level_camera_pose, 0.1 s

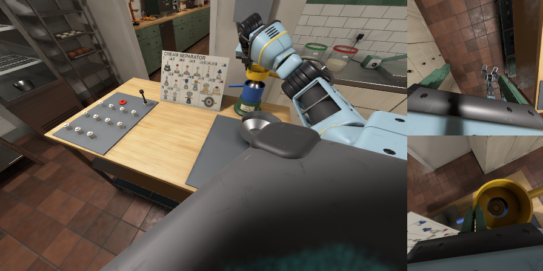R 234 289 736, 29 86 42, 84 -1 -55, 4. L -566 214 -42, 0 100 0, 77 0 64, 110. Base. Head -40 48. Camera 1375, 0 74 67, 100 0 0
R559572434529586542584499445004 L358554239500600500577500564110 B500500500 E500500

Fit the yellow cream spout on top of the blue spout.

R559575434528586542584499446000
